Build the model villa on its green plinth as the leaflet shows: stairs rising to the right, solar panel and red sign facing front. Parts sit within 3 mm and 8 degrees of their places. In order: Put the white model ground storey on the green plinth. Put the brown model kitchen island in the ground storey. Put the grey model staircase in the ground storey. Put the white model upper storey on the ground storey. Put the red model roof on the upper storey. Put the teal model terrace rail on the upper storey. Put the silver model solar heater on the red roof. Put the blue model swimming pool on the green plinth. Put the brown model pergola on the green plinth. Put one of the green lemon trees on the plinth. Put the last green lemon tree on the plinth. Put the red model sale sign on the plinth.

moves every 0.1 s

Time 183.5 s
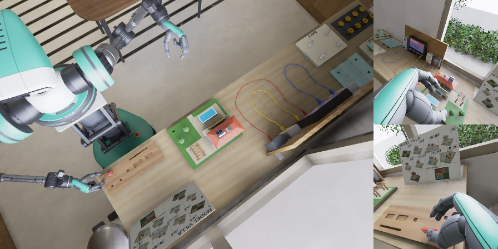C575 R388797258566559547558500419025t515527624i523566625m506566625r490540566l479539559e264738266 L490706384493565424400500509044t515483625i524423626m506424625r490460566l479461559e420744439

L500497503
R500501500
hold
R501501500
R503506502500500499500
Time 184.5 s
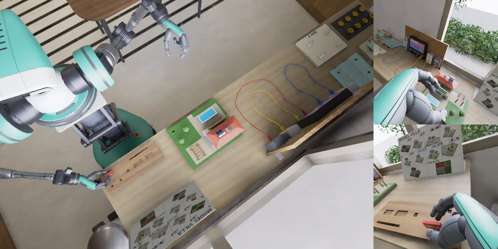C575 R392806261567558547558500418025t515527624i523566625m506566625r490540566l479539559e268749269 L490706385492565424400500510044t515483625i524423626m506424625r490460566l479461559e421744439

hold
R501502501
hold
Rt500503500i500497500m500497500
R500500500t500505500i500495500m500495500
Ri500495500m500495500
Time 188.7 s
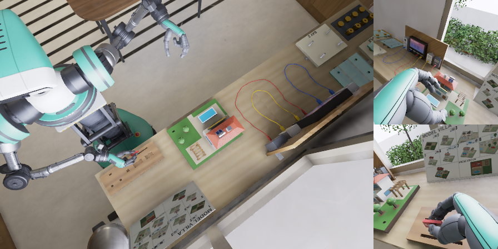C575 R433797290567558546556500417002t515537624i523554625m506554625r490543556l478542551e307764260 L490706384493565424400500510044t515483625i524423626m506424625r490460566l479461559e421744439

R546497532500501501500e552517517
R546497532e552514520
R546498531e551511523
R546498531e549507525
R546499531e549503527
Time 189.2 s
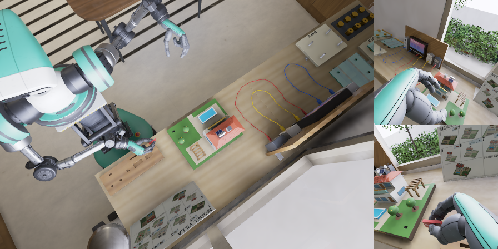C575 R457795306567559545556501417002t515537624i523554625m506554625r490543556l478542551e333770270 L490706385493565424400500510044t515483625i524423626m506424625r490460566l479461559e420744439

R546500531500501500500e548499529
R546501530e549491526
R542503527e547482519
R536507522e541480516
R524511514500501500500e526488515
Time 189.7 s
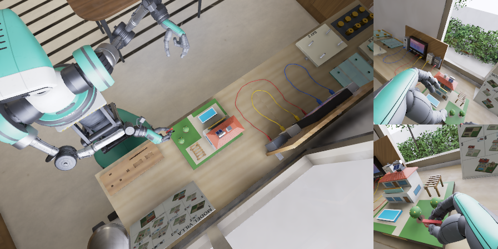C575 R480797321567559545555501417002t515537624i523554625m506554625r490543556l478542551e357765282 L490706385493565424400500510044t515483625i524423626m506424625r490460566l479461559e420743439

R510515506e511497511
R501513500
R499507499
hold
hold
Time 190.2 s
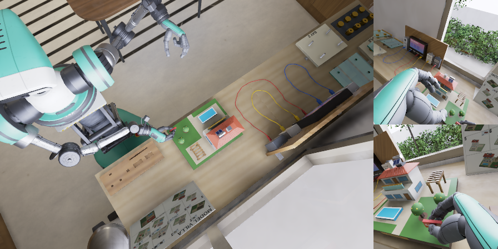C575 R482801322567559545555501416002t515537624i523554625m506554625r490543556l478542551e360764285 L490706384492565424400500510044t515483625i524423626m506424625r490460566l479461559e420744439

hold
R500500499499500500500
R500500499498501499500
R500500499498501498500
hold
R500500500499500499500
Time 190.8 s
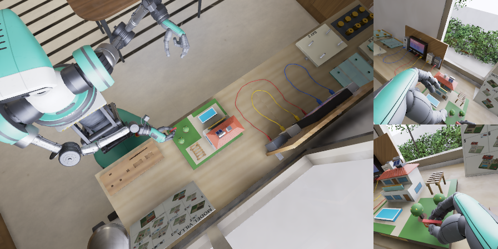C575 R482801322569559543554498416002t515537624i523554625m506554625r490543556l478542551e360765285 L490706385492565424400500510044t515483625i524423626m506424625r490460566l479461559e420744439

R500502500
R500504500
R500504500
R500504500
R500504500t500513496m499492496
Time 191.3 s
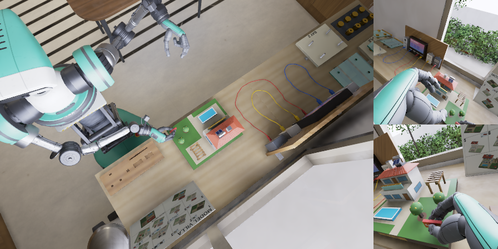C575 R483803322569559543554498416002t515537624i523554625m506554625r490543556l478542551e360765286 L490706385492565424400500510044t515483625i524423626m506424625r490460566l479461559e420744439

R500504500
R500503500
R500503500
hold
hold
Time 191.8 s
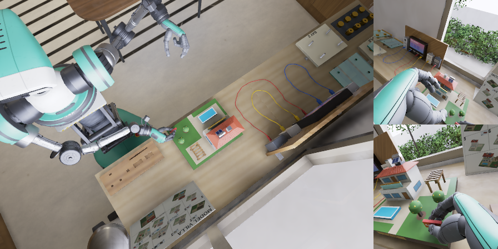C575 R483805322569558543554498416002t515537624i523554625m506554625r490543556l478542551e360765287 L490706384493565424400500510044t515483625i524423626m506424625r490460566l479461559e420744439

Rt501509497i499496498m500495497 Lt500503500i500498500m501497500
Rt500503499i500499499m500498499 Lt500509500i500492500m501491500
Rt500499500i500501500m500501500 Lt500514500i500487500m500486500
Rt500499500i500501500m500501500 Lt500517500i500484500m500484500
Rt499498500i500502500m500502500 Lt500516500i500483500m500483500
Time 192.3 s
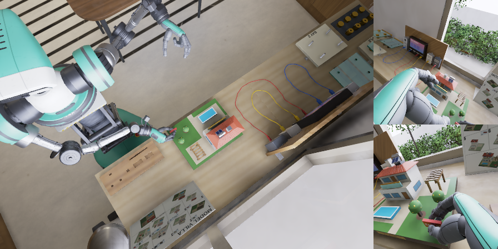C575 R482805322569559543554498416006t515535624i523556625m506556625r490543556l478542551e360766287 L490706385492565424400500510077t515499625i524407626m506407626r490460566l479461559e420744439

Rt499498500i500502500m500503500 Lt500516498i499487499m500484500
Rt500494500i500507500m500508500r500499502l500499501 Li499493499
Rt500495500i500507500r500498504l501498503 Li500496499
Rr500499503l501498505
Rm500502500r500499506
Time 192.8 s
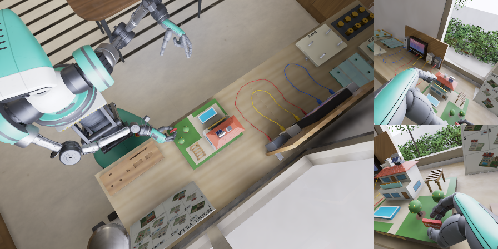C575 R483805322569559543554498416019t515529624i523564625m506564625r490541560l479539555e360766287 L490706385492565424400500510096t515512623i524396625m506394626r490460566l479461559e420744439

hold
Rr500499505l500500502
R499498499r500500502
R496492498r500500502l500500502
R493484496t500496500i500504500m500504500
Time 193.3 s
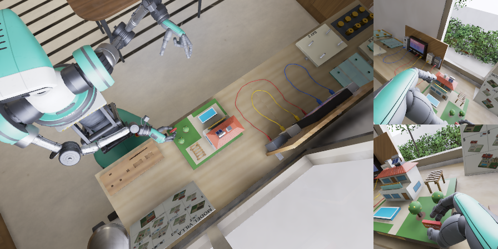C575 R482803322569559542554498416020t515529624i523564625m506564625r490541565l478539558e359766286 L490706385492565424400500510096t515512623i524396625m506394626r490460566l479461559e420744439

R489474496t500491500i500510500m500510500l500500502e493497482
R486468498t500486500i500514500m500514500e493496480
R484466506t500483500i500517500m500516500e494496485
R484466515t500482500i500517500m500517500e497498493
R484466521t500482500i500517500m500517500e500498498
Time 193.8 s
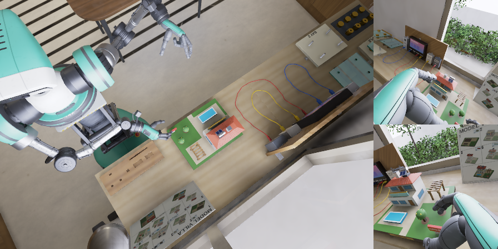C575 R474787324569558542554498416065t515507624i524587625m506587625r490541566l478539559e356764279 L490706384492565424400500510096t515512623i524396625m506394626r490460566l479461559e421743439

R485469522t500484500i500517500m500518500e502499501
R488474519t501485499i500513500m500517500e503499502
R491481513t500489499m500511500e503499502
R495490507i500505499
hold
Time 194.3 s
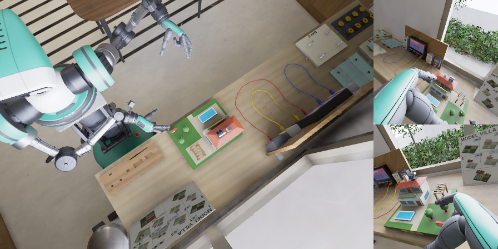C575 R470777331569558542554498416096t515488623i524605625m507606626r490541566l478539560e357764280 L490706385492565424400500510096t515512623i524396625m506394626r490460566l479461559e420744439

Rt500499500
hold
R500499500
hold
hold
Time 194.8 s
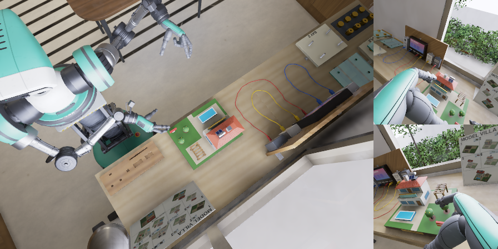C575 R470776331569558542554498416096t515488623i524605625m507606626r490541566l478539560e357764280 L490706385492565424400500510096t515512623i524396625m506394626r490460566l479461559e420744439

hold
hold
hold
hold
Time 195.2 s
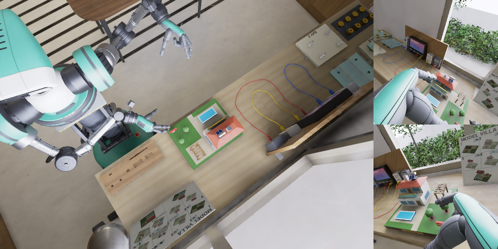C575 R470776331569558542554498416096t515488623i524605625m507606626r490540566l478539560e357764280 L490706385492565424400500510096t515512623i524396625m506394626r490460566l479461559e420744439

hold
hold
hold
hold
hold
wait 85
done
